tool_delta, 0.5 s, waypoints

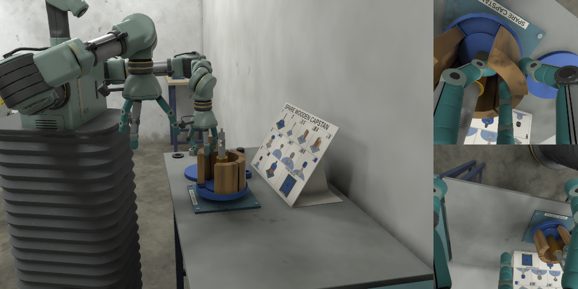R -180 272 951, 0 100 0, 12 0 99, 142, tips 0 -82 147, 71 41 147, -71 41 147. L -44 437 1299, 2 100 1, -94 1 35, 28, tips 0 27 147, 16 -11 147, -17 -10 147. Base. Camera 599, 0 30 95, 100 0 0

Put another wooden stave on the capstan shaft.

R500500500500500500500 L498500502501502500485t500482492i499513497m500511497 B500500500
